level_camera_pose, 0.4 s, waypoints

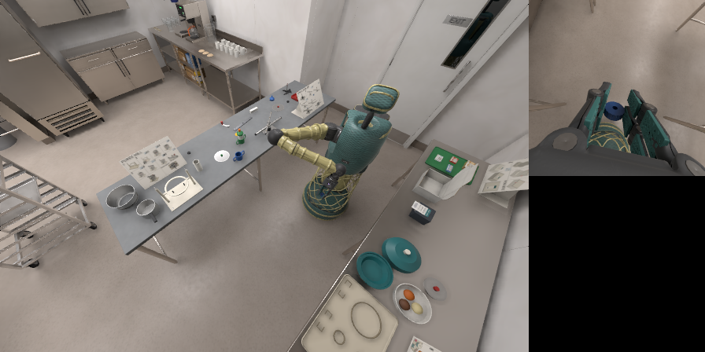R 402 1151 633, -32 91 -28, -66 0 75, 31. Base. Camera 2145, -2 82 57, 100 2 0
R600788408468591472434500575031 B500500500

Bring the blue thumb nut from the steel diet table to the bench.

R601787408469591472433500574020 B523499423
